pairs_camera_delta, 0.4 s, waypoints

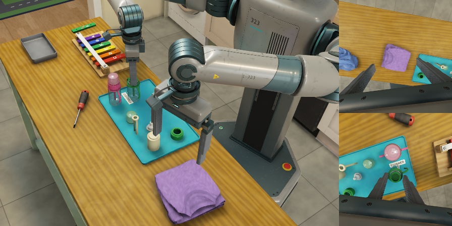R -137 -135 1374, -4 70 71, -10 -71 70, 46. L 23 77 909, -4 70 71, -77 -47 42, 128. Camera 1002, 4 -70 -71

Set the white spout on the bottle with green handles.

R: position x=+1 y=-4 z=-7 rotation rx=-0.2 ry=+0.1 rz=-0.1 grip=-1 | L: position x=+0 y=+0 z=+0 rotation rx=+0.0 ry=-0.1 rz=+0.0
